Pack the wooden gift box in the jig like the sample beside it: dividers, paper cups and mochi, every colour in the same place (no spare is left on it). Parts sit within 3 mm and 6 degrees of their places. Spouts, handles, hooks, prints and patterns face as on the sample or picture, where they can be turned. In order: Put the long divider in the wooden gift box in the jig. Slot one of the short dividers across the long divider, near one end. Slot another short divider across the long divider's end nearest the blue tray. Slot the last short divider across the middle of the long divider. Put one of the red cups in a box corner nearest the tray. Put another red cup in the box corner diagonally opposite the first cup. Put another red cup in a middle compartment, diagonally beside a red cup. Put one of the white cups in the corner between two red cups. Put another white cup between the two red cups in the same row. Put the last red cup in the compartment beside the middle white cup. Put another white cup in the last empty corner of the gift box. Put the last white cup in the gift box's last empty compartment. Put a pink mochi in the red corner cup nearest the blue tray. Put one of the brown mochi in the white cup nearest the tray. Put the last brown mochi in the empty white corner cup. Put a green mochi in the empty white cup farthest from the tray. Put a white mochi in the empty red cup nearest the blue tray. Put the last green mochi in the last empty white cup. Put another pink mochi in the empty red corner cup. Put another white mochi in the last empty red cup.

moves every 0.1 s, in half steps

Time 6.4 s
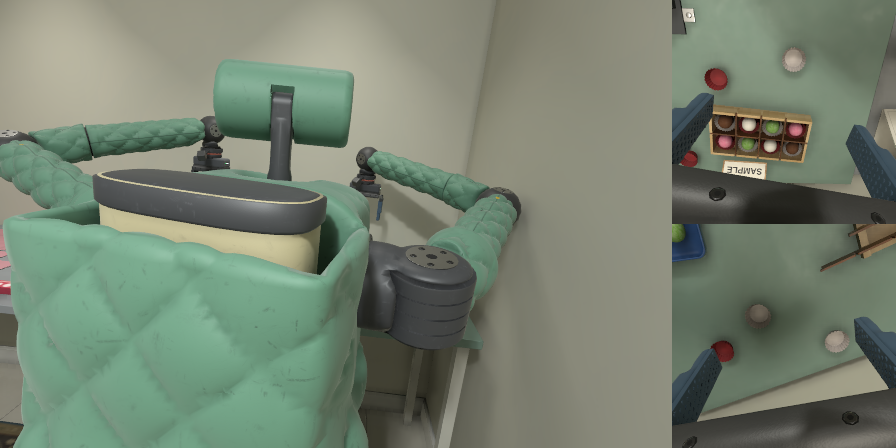C515 R535579585500600500404500526110e614540487 L403565555499600500404499526110e307532470

R498500496 L498502498
B500502500
B500506501
L494502498 B500513501
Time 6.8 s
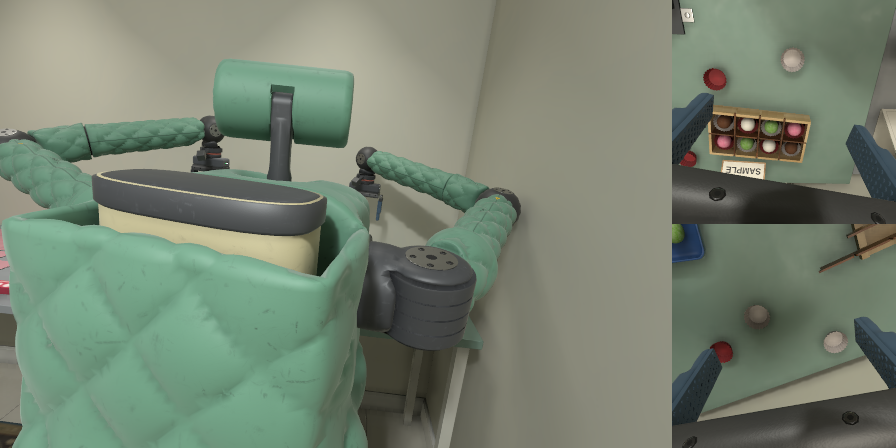C515 R533579585500600500403500526110e613540488 L402564555499600501403499526110e306532470

B501520502
B500527502
B501534505
B501538506
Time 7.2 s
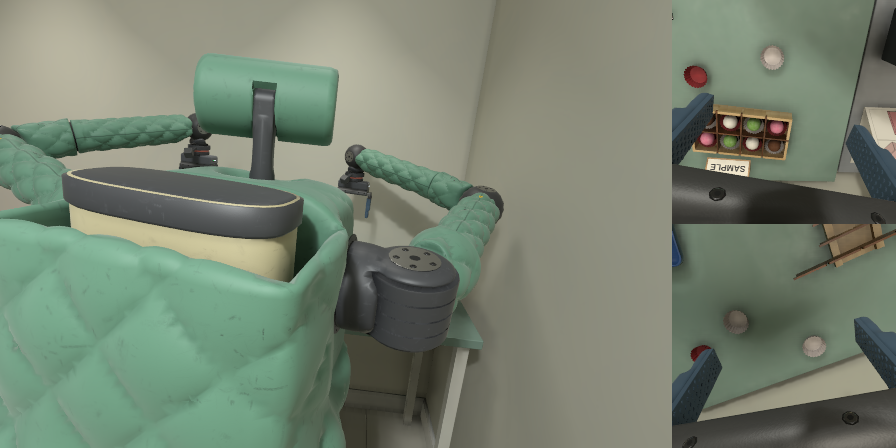C515 R520578588500600500403500525110e599540494 L389564557499600501403499525110e295533472

B502542506
B503545505
B503549505
B502551505
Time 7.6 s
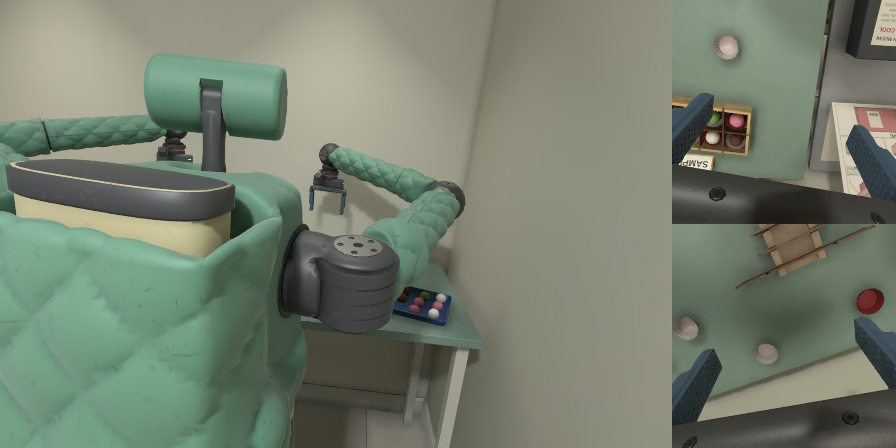C515 R498579596500600500403500524110e578541502 L367565563499600500403499524110e275533475

B502553506
B502556507
B503556507
B503557507
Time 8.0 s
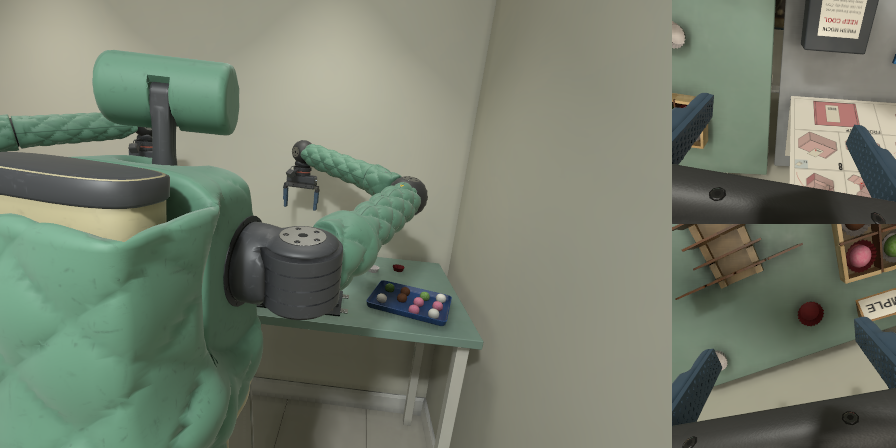C515 R474579603500600500403500522110e554541511 L344565567499600500402499522110e252533478

B502554506
B502553506
B502551506
B502548504
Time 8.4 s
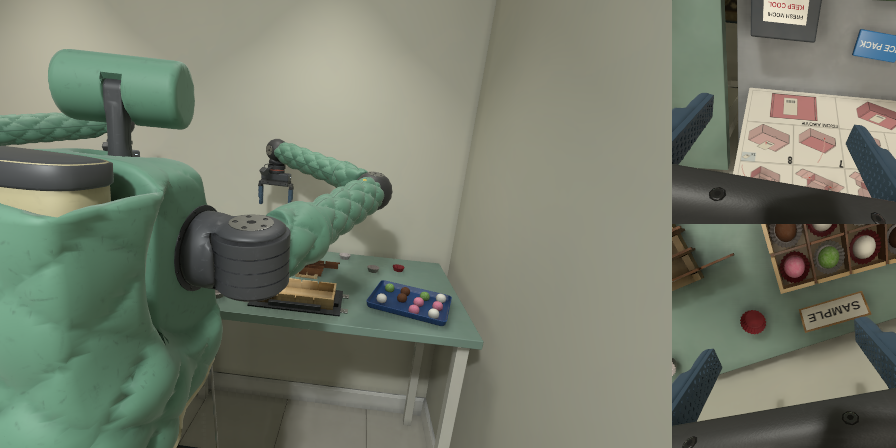C515 R448580611500600499402501520110e532541518 L319566573500600499402500520110e229532481

B502545505
B500540506
B500534504
B501527503
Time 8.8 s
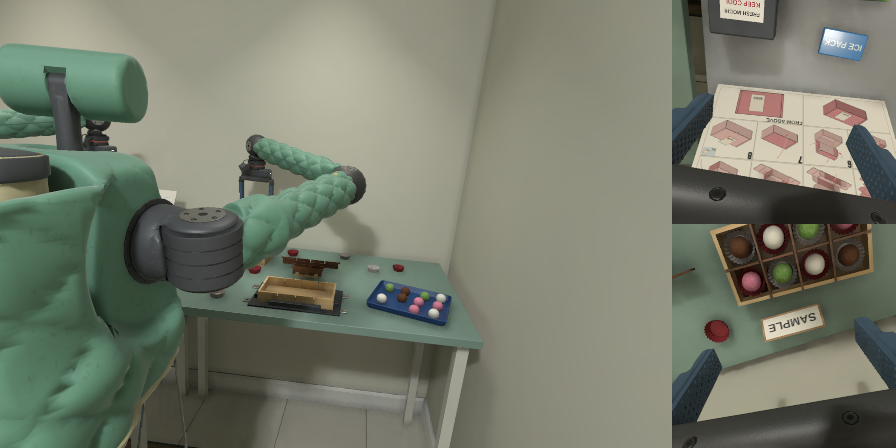C515 R427579613500600500402500519110e517542522 L298564574500600501402500519110e213530484

B502520502
B501513502
B501507501
hold
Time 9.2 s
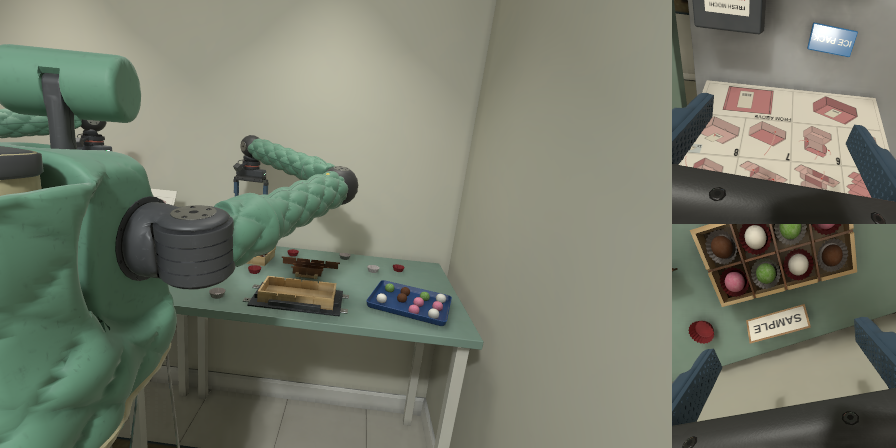C515 R422579615500600500402500519110e510542524 L293565575500600500402500519110e206530486

hold
hold
hold
hold
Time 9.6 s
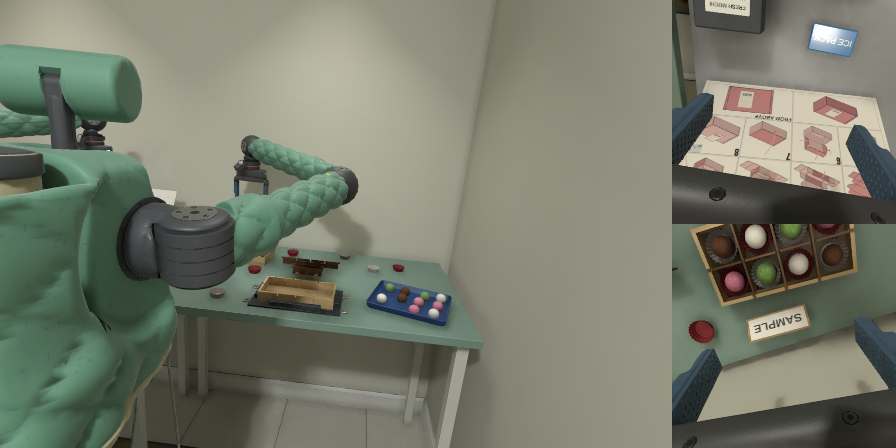C515 R423579616500600500402500519110e510542524 L294565575499600500402499519110e206530486

hold
hold
hold
hold
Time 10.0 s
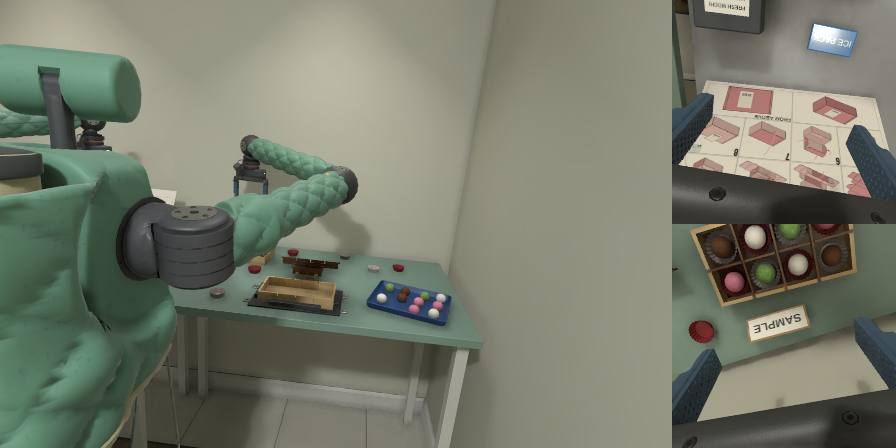C515 R422579616500600500402500519110e510542524 L293565575500600500402500519110e206530485

hold
hold
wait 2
Re487500509 Le505490510
hold
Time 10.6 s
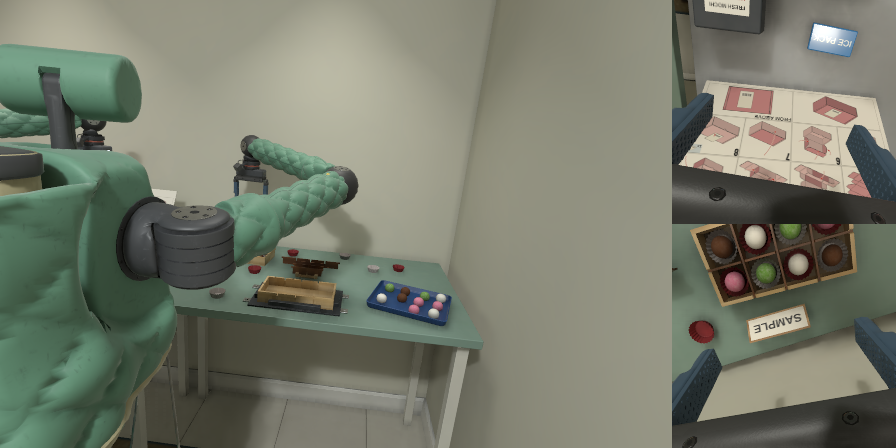C515 R422579616500600500402500519110e510541524 L293565575500600500402500519110e206530485

Re487496507 Le505484510
R502504496e487496507 Le505482508
Re487492509 L502500498e505478508
Re487494509 Le503480510
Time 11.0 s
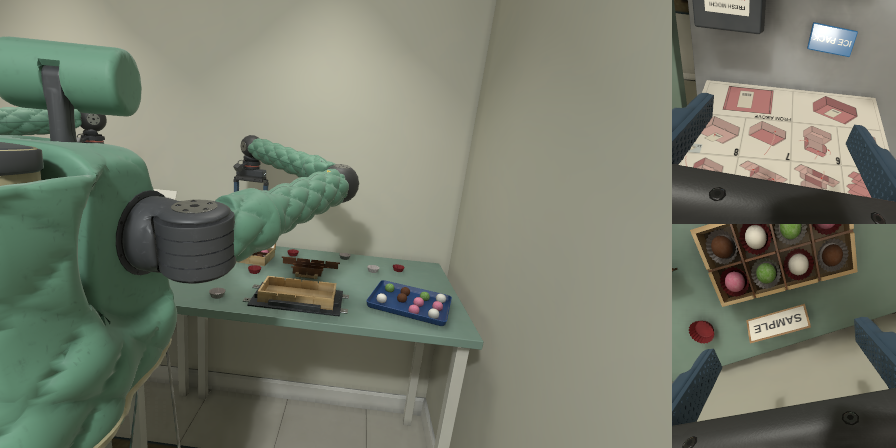C515 R423579616500600500402500519110e510540524 L294565575500600500402499519110e206527485

Re487492509 Le503478510
Re487492509 Le503476510
Re487492509 Le505476510
Re487488509 Le505472510
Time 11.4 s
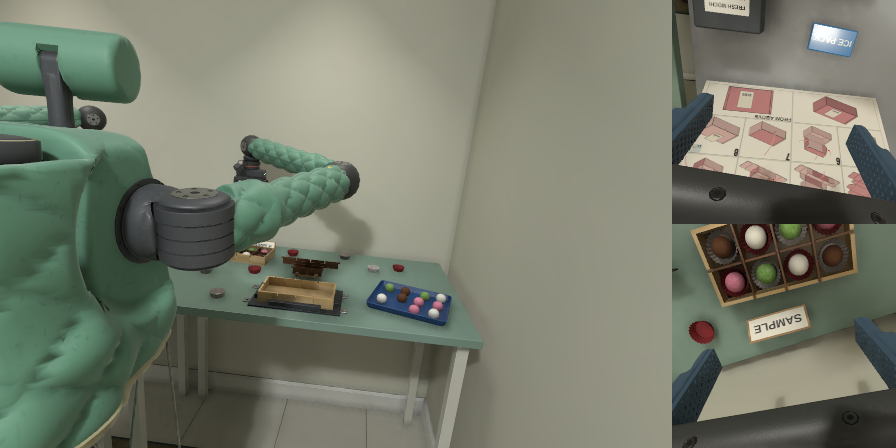C515 R422579616500600500402500519110e511537524 L294565575500600500402500519110e206524485

Re487486509 Le503470510
Re487484509 L502500496e503468510
Re487486509 Le503466510
Re487486509 Le505466510
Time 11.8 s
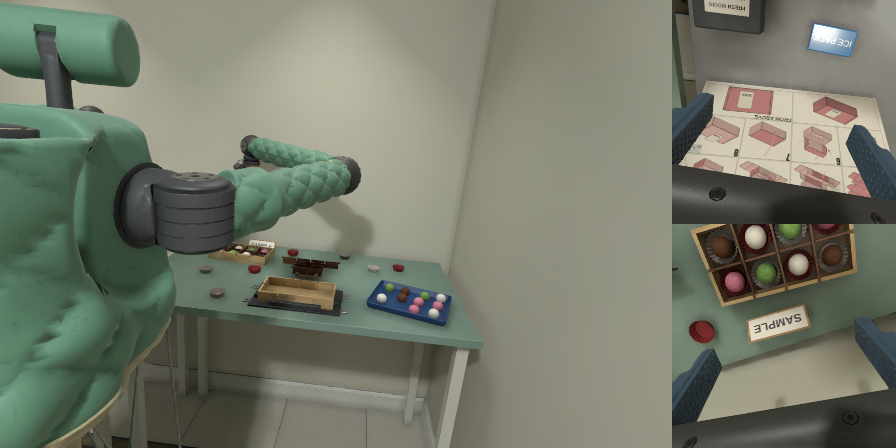C515 R422579616500600500402500519110e511534524 L294565575500600500402499519110e205519485

Re487484509 Le505464510
R502502498e487486509 Le505466512
Re487482509 Le505462512
Re487484507 Le505462512
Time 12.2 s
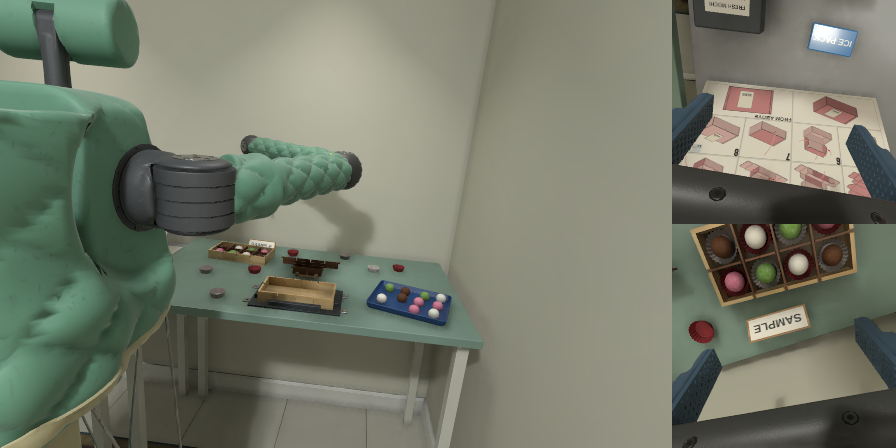C515 R422579616500600500402500519110e511529524 L294565575500600500402500519110e205512485

Re485484507 Le505464512
Re485484509 Le505464514
Re485482509 Le507460515
Re485484507 Le507462515
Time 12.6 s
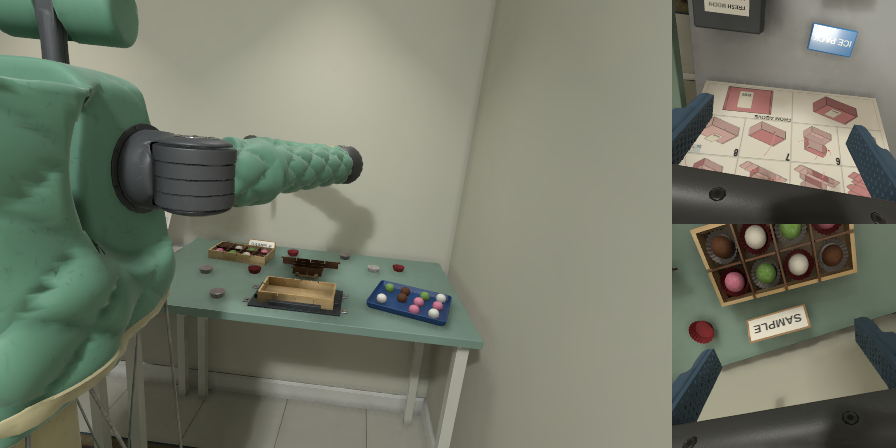C515 R422579616500600500402500519110e512525524 L294565575500600500402500519110e204506485

Re485486507 Le507464515
Re485486507 Le507464515
Re483486509 Le507464517
Re483486509 Le507462517
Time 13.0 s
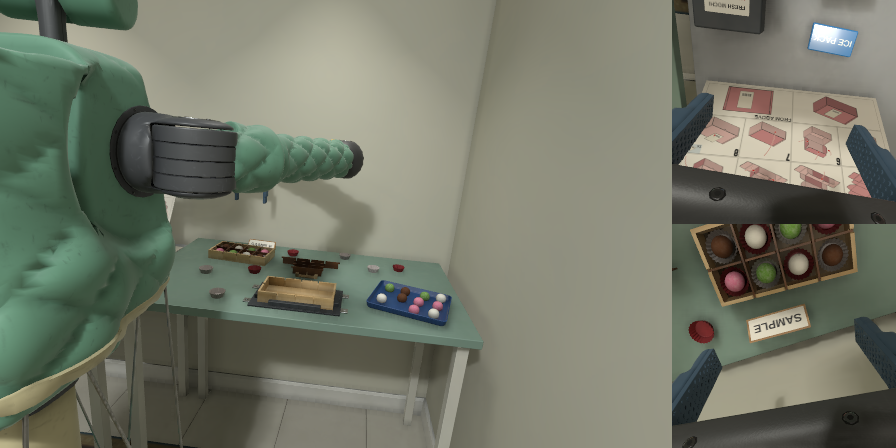C515 R423579616500600500402500519110e512521524 L294565575500600500402500519110e204500486

Re483484509 Le509458519
Re483482507 Le509458519
Re483480507 Le509456519
Re481482509 Le509456519
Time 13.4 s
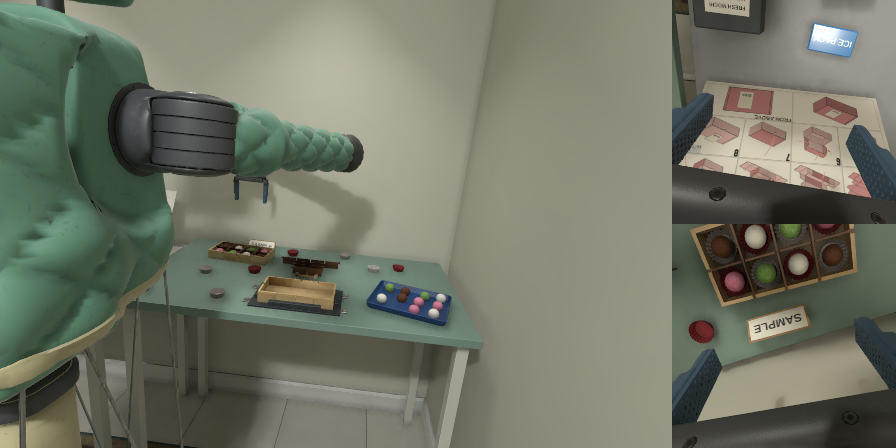C515 R423579616500600500402500519110e511517524 L294565575500600500402500519110e205492486

Re481484509 Le510458521
Re481484509 Le510460521
Re481484507 Le510462521
Re481484507 Le510458521
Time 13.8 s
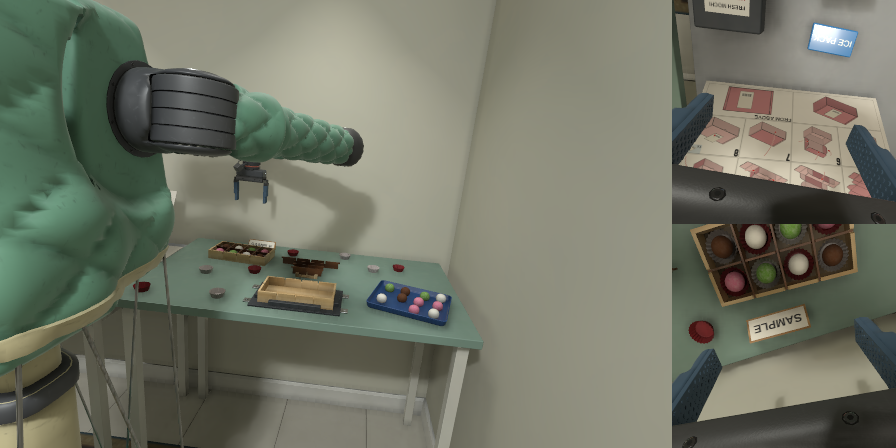C515 R423579616500600500402500519110e511512524 L294565575500600500402500519110e205485488

Re481482507 Le510458523
R500500496e479482508 Le512456523
Re479484508 Le512462523
Re479488506 Le510466523
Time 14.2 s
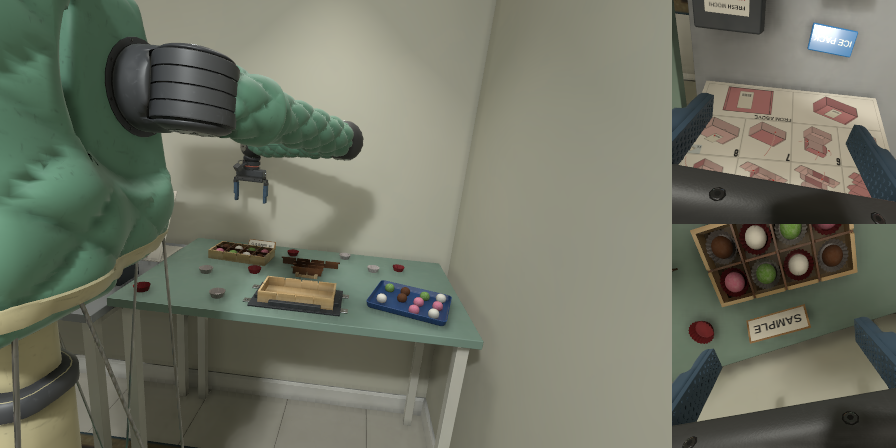C515 R422579616500600500402500519110e510508524 L294565575500600500402500519110e206478489

Re479484506 Le512460525
Re477480506 Le514454527
Re477480508 Le514454527
R502500496e477484506 Le514460525
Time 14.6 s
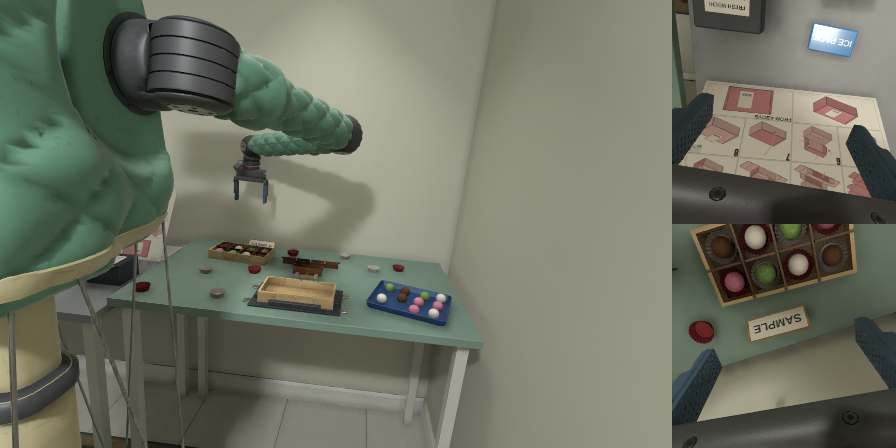C515 R422579616500600500402500519110e509503524 L294565575500600500402500519110e207470492

Re479488506 L500498496e512468523
Re479490508 Le512470523
Re479494508 Le512476523
Re479494508 Le512478523
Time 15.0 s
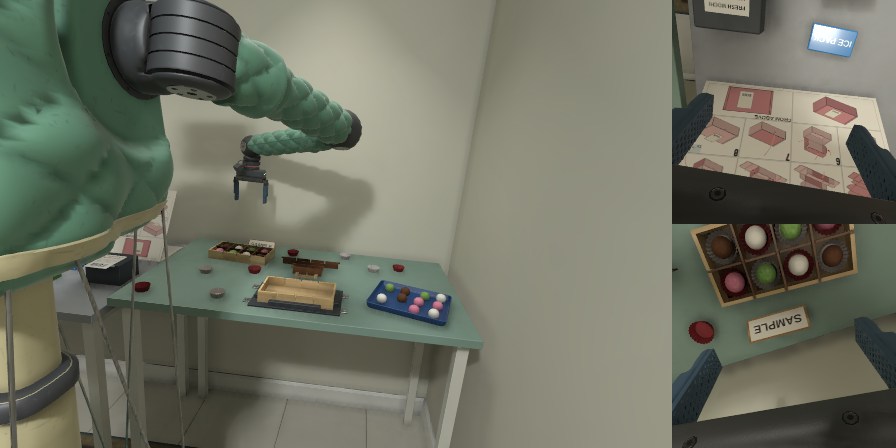C515 R422579616500600500402500519110e508500524 L293565575500600500402500519110e208464493

Re479494506 Le512478523
hold
Re479496508 Le512484521
hold
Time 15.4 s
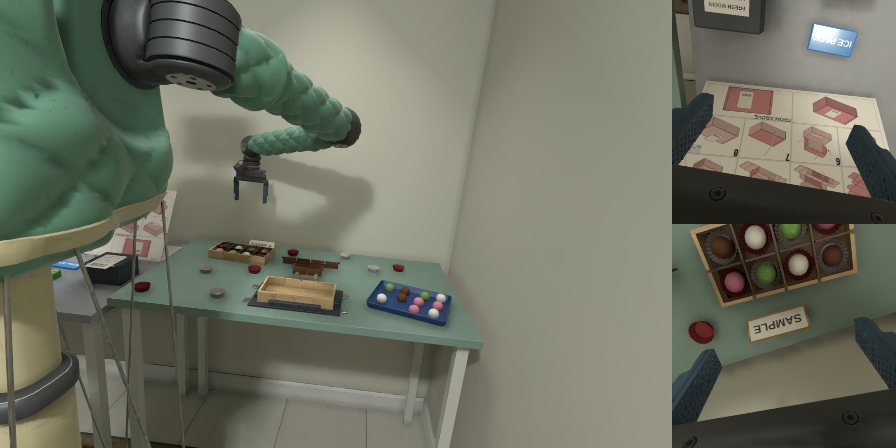C515 R422580615500600500402500519110e507499524 L293565575500600500402500519110e208462494

hold
Re481500509 Le511490519
hold
hold
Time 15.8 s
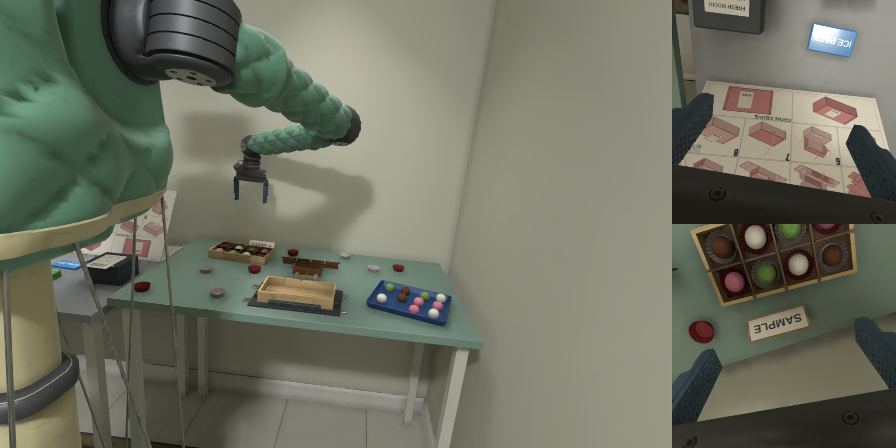C515 R422579616500600500402500519110e507497524 L293565575500600500402500519110e209460495

R502500496 L502500496
hold
hold
R502500496500498500460 L504500498500500500460
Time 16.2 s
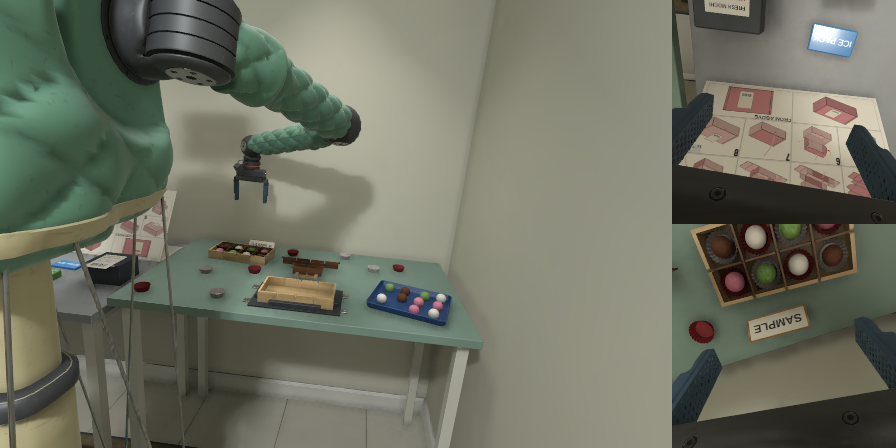C515 R423579616500600500402500519110e507497524 L294565575500600500402500519110e209460495

R511506493500492500460 L516504497500504500460e514504525
R523514488500484500460 L534510499500510500460e521510538
R537522483500474500460 L564522501500518500460e534518559
R546528479500466500460 L590530503500526500460e546532576
